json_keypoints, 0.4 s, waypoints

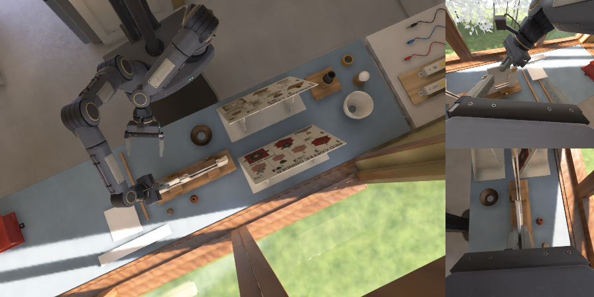R 548 -288 253, 8 53 -84, 99 -16 0, 5. L 418 -270 373, 64 -51 -58, -58 -81 8, 110. Base. Camera 704 -101 1520, -12 7 -99, 56 83 0
{"right": {"points": [538.2, -352.5, 353.9, 535.7, -286.4, 252.9, 560.7, -290.5, 252.9]}, "left": {"points": [341.4, -208.8, 442.8, 380.4, -322.5, 378.3, 455.4, -217.1, 368.4]}, "base": [0.0, 0.0, 0.000]}

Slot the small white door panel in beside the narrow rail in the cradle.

{"right": {"points": [537.6, -352.2, 308.1, 537.9, -286.8, 207.0, 557.7, -290.0, 206.9]}, "left": {"points": [341.4, -208.7, 442.8, 380.4, -322.4, 378.3, 455.4, -217.0, 368.4]}, "base": [0.0, -0.1, 0.000]}
